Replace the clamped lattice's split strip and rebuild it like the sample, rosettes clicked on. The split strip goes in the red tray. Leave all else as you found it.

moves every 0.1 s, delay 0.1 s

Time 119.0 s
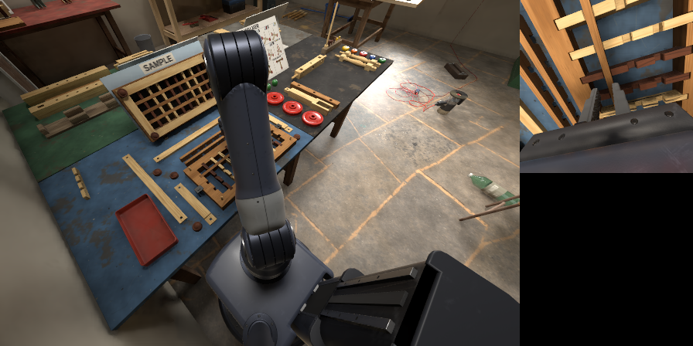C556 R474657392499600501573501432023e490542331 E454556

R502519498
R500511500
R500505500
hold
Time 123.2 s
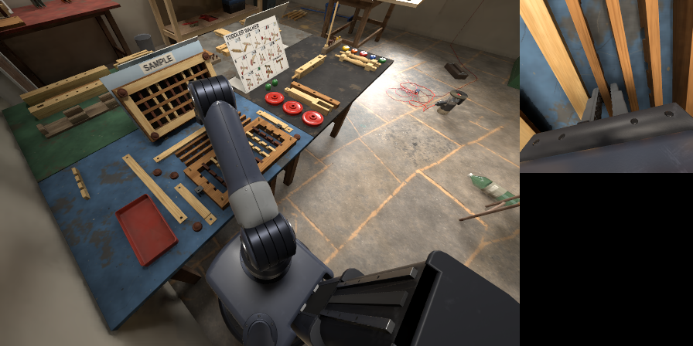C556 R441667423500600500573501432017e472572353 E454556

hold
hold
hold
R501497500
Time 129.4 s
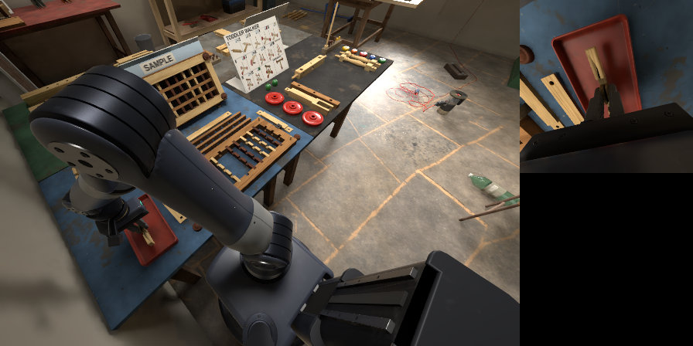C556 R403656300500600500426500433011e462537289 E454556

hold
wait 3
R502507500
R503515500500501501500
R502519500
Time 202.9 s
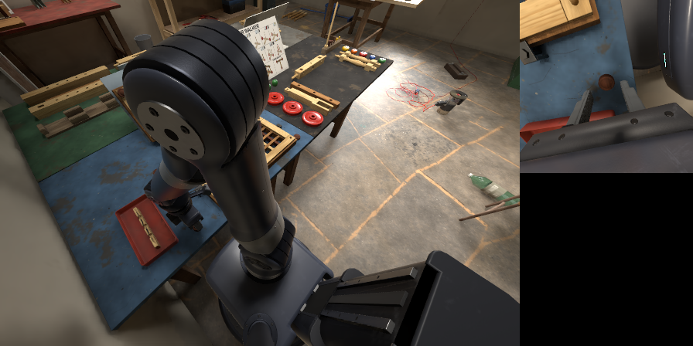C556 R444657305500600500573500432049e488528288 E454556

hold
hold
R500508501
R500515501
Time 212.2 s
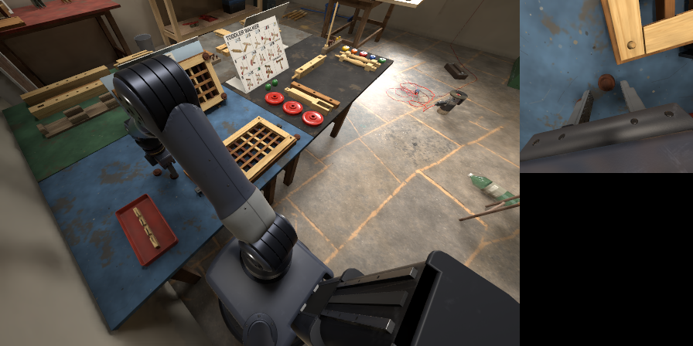C556 R410660360499600500573501432050e460547318 E454556

R501517500
R501513500
R501509500
hold
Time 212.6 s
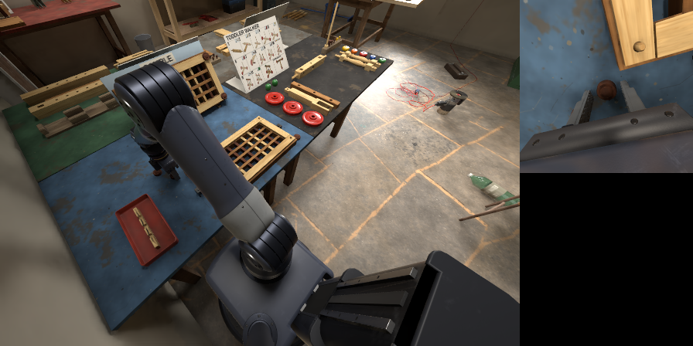C556 R410666360499600500573501432050e458550320 E454556

hold
R501499499500500500470
hold
hold
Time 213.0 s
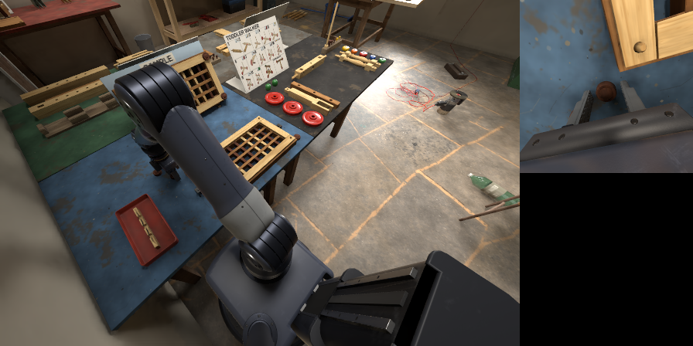C556 R410667360499600500573500432045e457550321 E454556

hold
hold
hold
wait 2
R500487500
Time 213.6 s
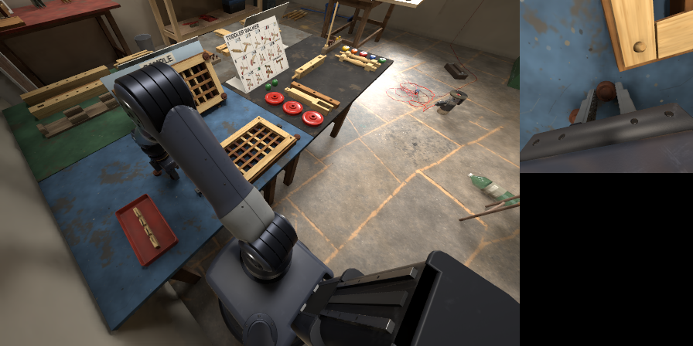C556 R410667360499600500573500432033e457550321 E454556

R500474500
R501465500
R505463500
R518467502
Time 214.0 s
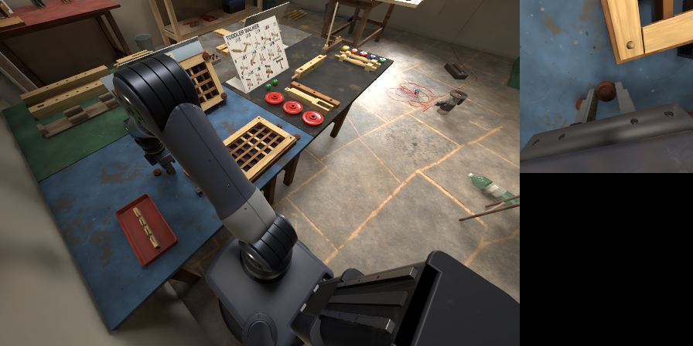C556 R410656360499600500573501432033e461546318 E454556

R533474504
R541489505
R541502504
R528511503
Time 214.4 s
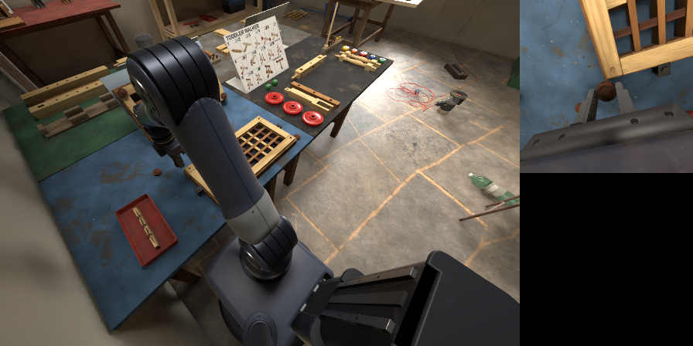C556 R424648362499600500573501432033e471539314 E454556

R512514501
R503510500
R501503500
hold
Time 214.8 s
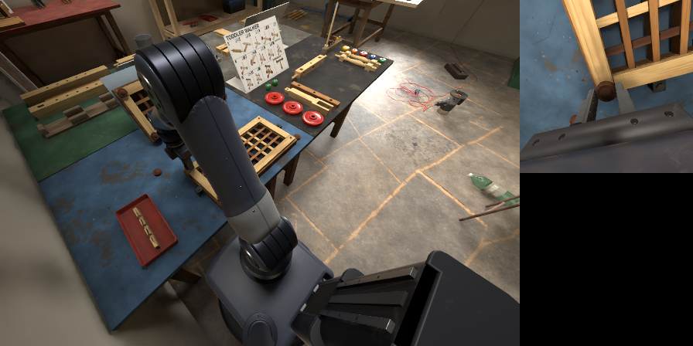C556 R429652362499600500573500432033e473539315 E454556

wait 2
R499501500
R499502500
R500503500
R501503500
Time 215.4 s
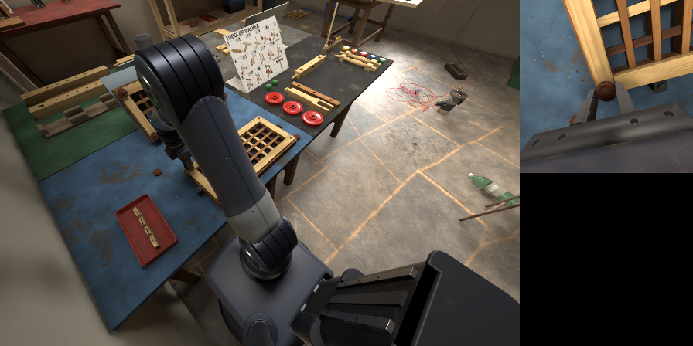C556 R429653363499600500573500432033e473539316 E454556

R501504499
R501504499
R500504500
R500504500
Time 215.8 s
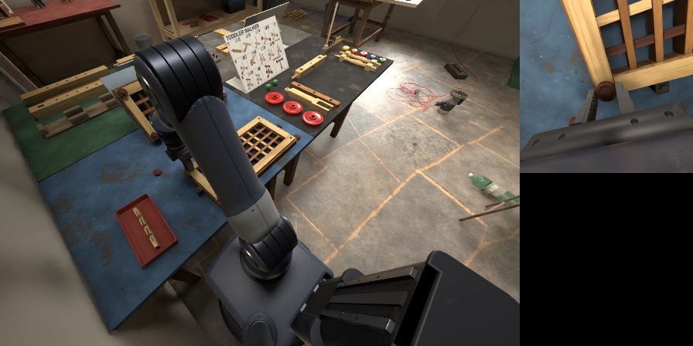C556 R429655363499600500573500432033e472540316 E454556

R501504500
R501504500
hold
hold
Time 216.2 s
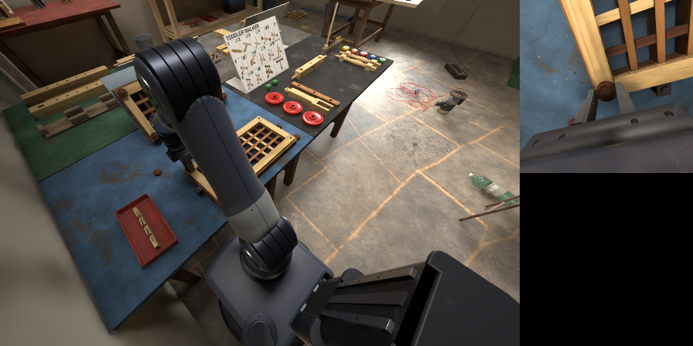C556 R429656363499600500573501432033e471540317 E454556

R500501500
R500499500
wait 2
R500498500500500500515
R500499500500500500508
hold
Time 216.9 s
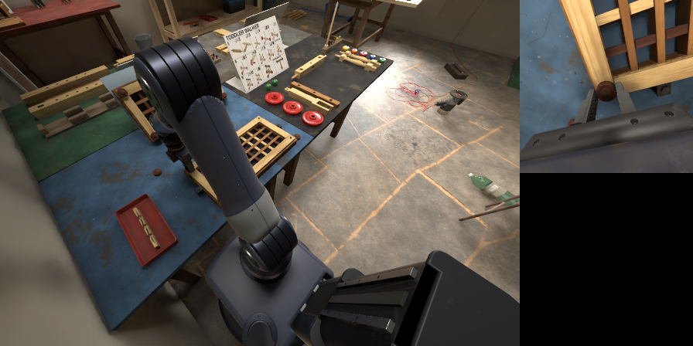C556 R429656363500600500573500432038e471540317 E454556

hold
R501499500500500500509
hold
hold
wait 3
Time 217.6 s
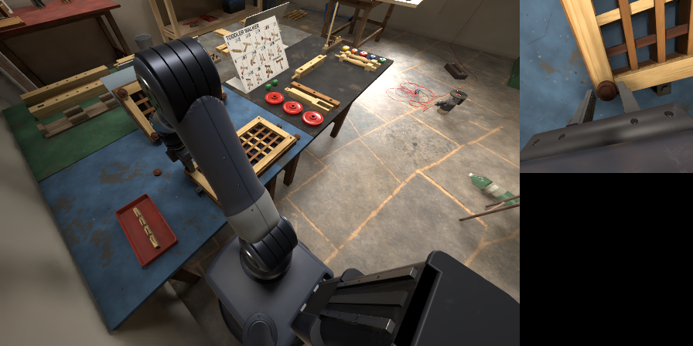C556 R429656363500600500573500432045e471540317 E454556

hold
hold
R501494500
R501484500
R492479500
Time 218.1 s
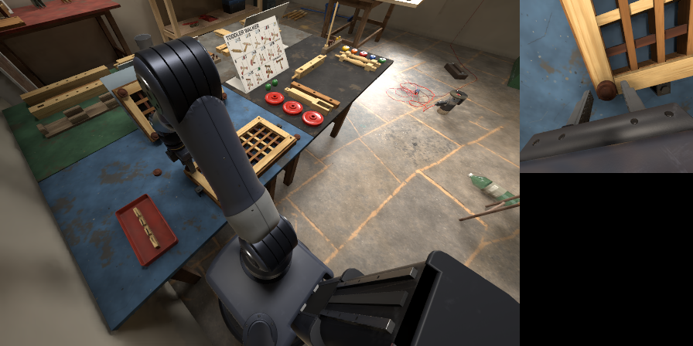C556 R429655363500600500573500432050e472540316 E454556

R477481500
R464487501
R456494502
R453499502
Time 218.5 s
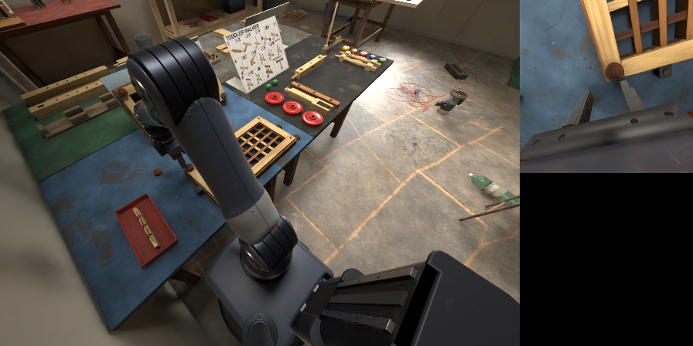C556 R420647363500600500573500432050e469540315 E454556

R453502502500500501500
R456508502
R462516501
R473521501
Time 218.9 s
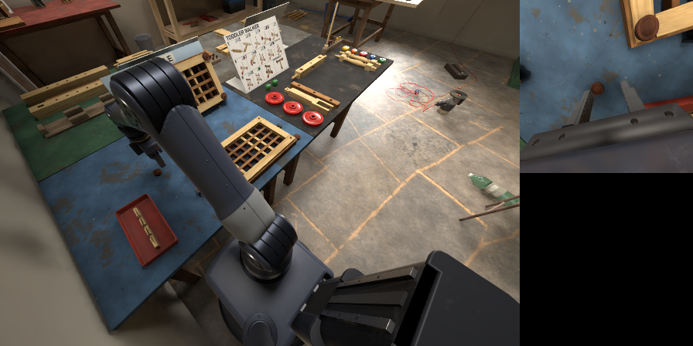C556 R399649364500600500573500432050e457549318 E454556

R486520500
R496514500
R500506500
hold
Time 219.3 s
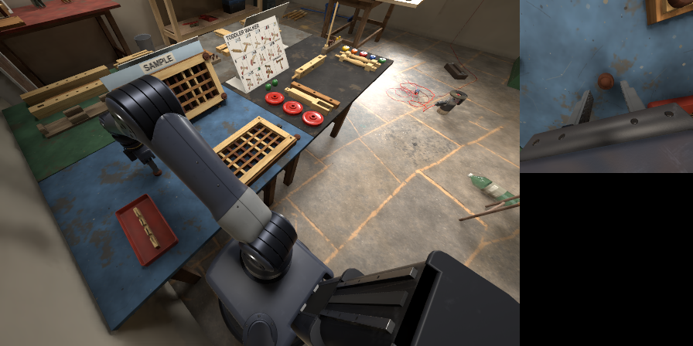C556 R391657364499600500573500432050e451556321 E454556

R501499500
hold
R501503500
R501510500
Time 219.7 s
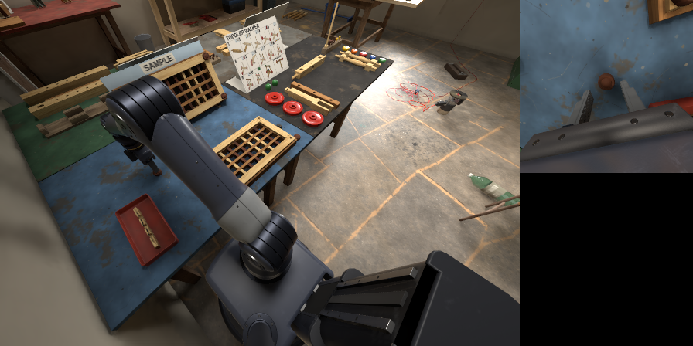C556 R391657364499600500573501432050e450556321 E454556

R501516500
R501518500
R502516500
R501511500
